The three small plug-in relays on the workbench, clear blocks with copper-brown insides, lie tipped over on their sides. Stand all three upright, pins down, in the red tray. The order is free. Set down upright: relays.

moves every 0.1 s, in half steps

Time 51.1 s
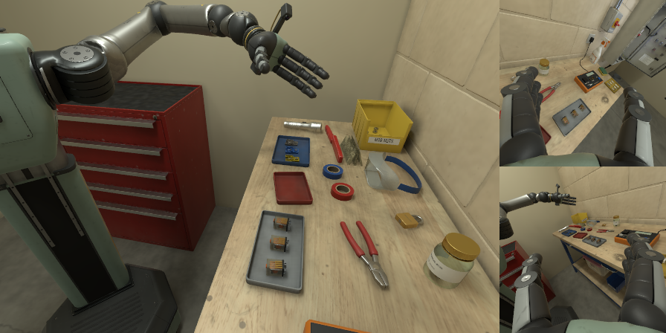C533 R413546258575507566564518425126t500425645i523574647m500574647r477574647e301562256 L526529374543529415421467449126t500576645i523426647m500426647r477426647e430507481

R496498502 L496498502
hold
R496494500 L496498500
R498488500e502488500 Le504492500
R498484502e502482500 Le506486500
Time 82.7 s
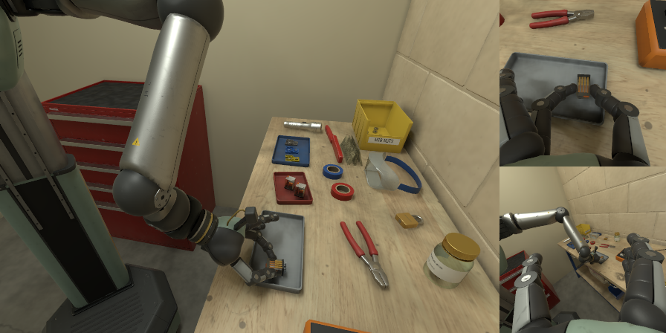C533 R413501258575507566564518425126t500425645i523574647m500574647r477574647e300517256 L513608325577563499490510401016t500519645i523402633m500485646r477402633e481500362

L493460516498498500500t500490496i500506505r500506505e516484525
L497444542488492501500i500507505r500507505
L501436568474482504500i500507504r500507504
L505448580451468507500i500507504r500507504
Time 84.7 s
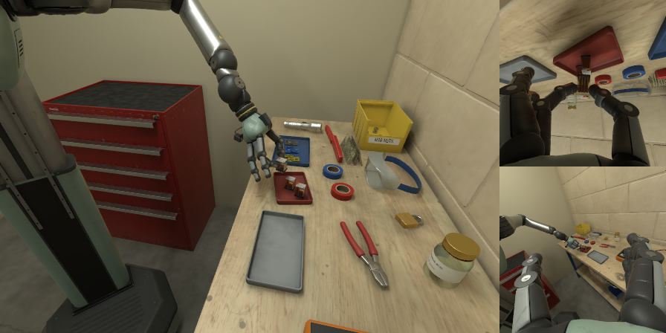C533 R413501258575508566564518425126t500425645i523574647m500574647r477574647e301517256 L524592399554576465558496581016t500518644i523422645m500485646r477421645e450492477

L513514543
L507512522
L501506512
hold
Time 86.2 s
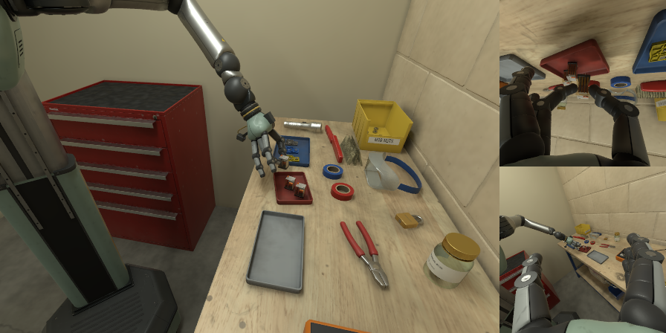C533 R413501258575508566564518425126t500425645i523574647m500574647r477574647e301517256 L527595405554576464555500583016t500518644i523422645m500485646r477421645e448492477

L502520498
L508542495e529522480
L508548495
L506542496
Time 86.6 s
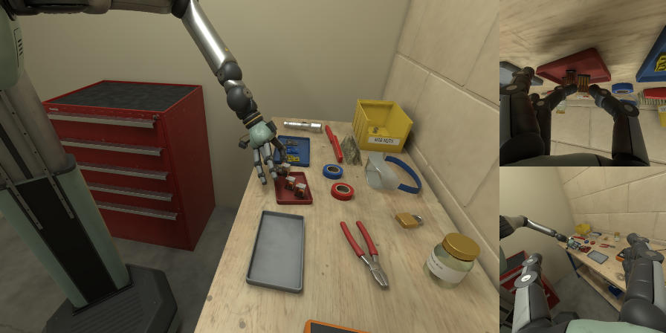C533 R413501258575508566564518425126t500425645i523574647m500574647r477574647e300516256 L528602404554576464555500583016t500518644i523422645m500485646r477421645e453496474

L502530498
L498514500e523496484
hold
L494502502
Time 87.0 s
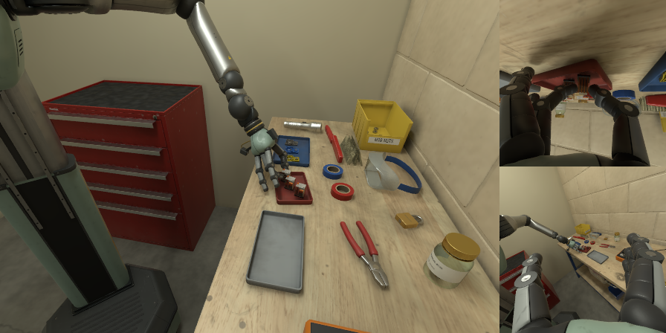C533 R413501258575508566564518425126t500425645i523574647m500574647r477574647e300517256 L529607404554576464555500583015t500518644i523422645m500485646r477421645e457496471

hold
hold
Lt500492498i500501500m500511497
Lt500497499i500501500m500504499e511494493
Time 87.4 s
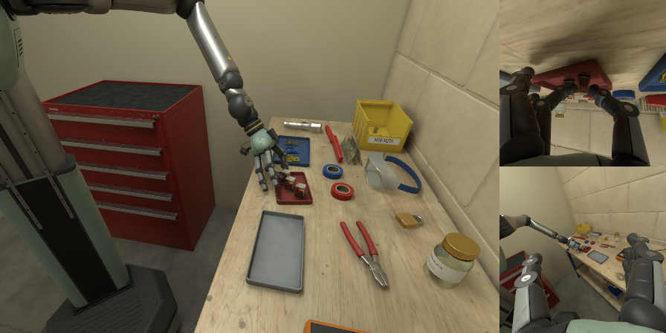C533 R413501258575508566564518425126t500425645i523574647m500574647r477574647e301517256 L529607404554576464555500583016t500518644i523422645m500485646r477421645e457496471

Lt500501500i500499500m500499500
L496502502i500499500
Lt500501500
Lt500501500m500499500
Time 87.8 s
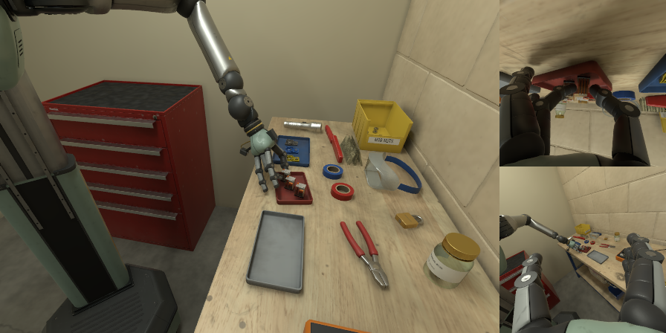C533 R413501258575508566564518425126t500425645i523574647m500574647r477574647e301517256 L529607404554576464555500583019t500520645i523421645m500483646r477421645e458495470

Lt500503500m500497500
Lt500508500i500492496m500492500r500492496
L496494502t500510500i500486492m500489500r500487492e506490496
L494490504t500512500i500486492m500488500r500487492e504486498
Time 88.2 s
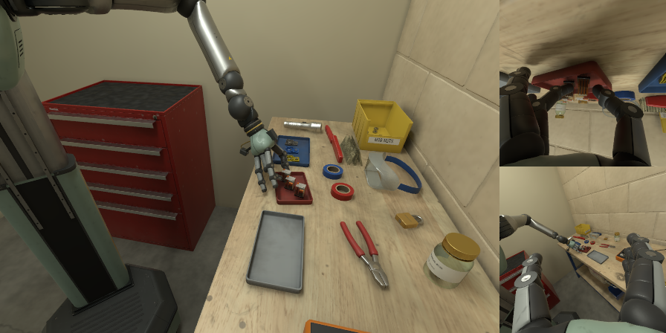C533 R413501258575508566564518425126t500425645i523574647m500574647r477574647e301517256 L529607404554576464555500583032t500526645i523415641m500476646r477414642e459494470

L488480505t500512500i500487491m500488500r500488492
L481468511i500489492r500489491
L469452520i500492493r500492493
L456438525i500495496
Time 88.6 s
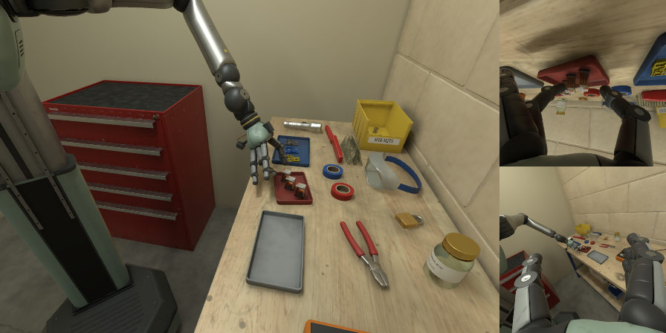C533 R413501258575508566564518425126t500425645i523574647m500574647r477574647e301517256 L525601406554576464555500583054t500537645i523400631m500465646r477402633e453490475

L444430532r500498498e423466543
L438426534e413460542
L438428534500502500500r500498498e418450533
L442434534e420448525
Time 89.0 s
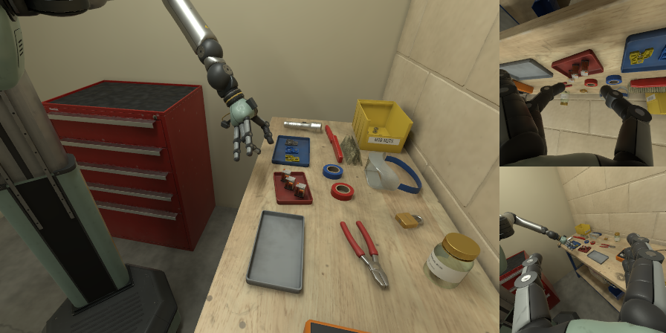C533 R413501258575507566564518425126t500425645i523574647m500574647r477574647e301517256 L512585413554576464555500583055t500538645i523397629m500465646r477404635e434481484

L452448529e441446512
L462460522e468442500
L479478511e490462495
hold
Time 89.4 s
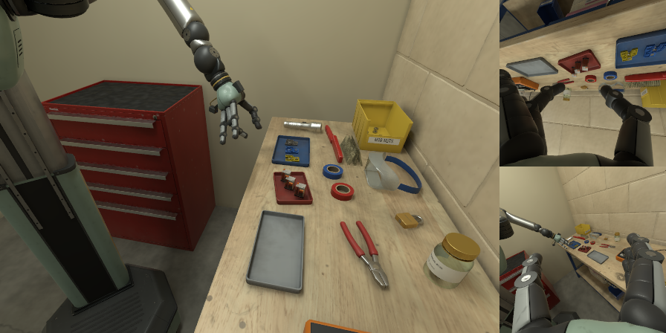C533 R413501258575507566564518425126t500425645i523574647m500574647r477574647e301517256 L504577418553576464556500583055t500538645i523397629m500465646r477405635e426470485

hold
hold
hold
hold
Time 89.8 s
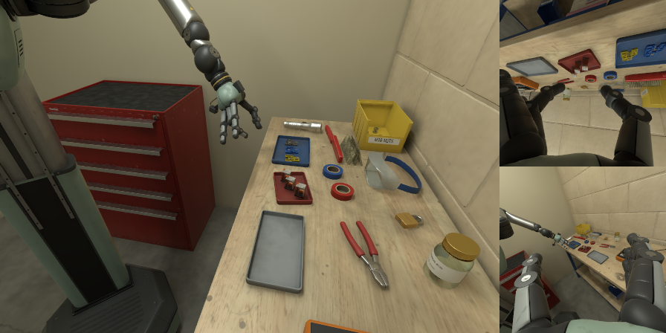C533 R413501258575508566564518425126t500425645i523574647m500574647r477574647e301517256 L505577418553576464556500583055t500538645i523398629m500465646r477405635e426470485

L496498502
L496498504
hold
hold
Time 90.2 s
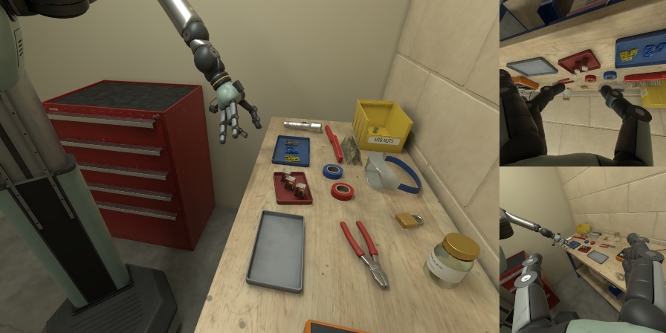C533 R413501258575508566564518425126t500425645i523574647m500574647r477574647e301517256 L505577418553576464556500583055t500538645i523398629m500465646r477405635e425470485

hold
hold
hold
hold
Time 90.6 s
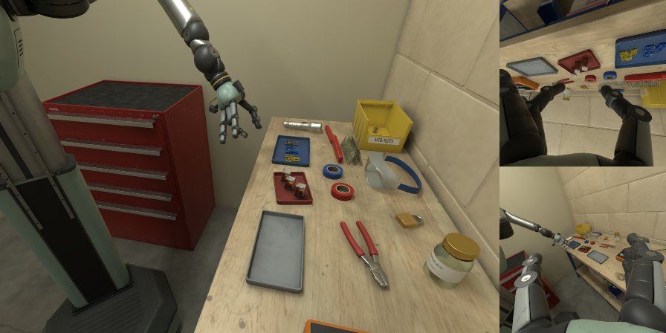C533 R413501258575508566564518425126t500425645i523574647m500574647r477574647e301517256 L505577418553576464556500583055t500538645i523398629m500465646r477405635e425470485

hold
hold
hold
hold
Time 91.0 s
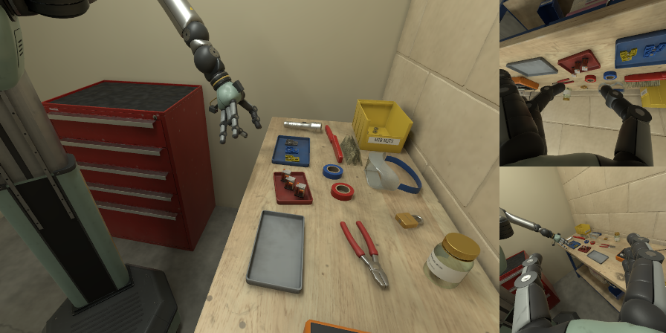C533 R413501258575508566564518425126t500425645i523574647m500574647r477574647e301517256 L505577418553576464556500583055t500538645i523398629m500465646r477405635e425470485

done
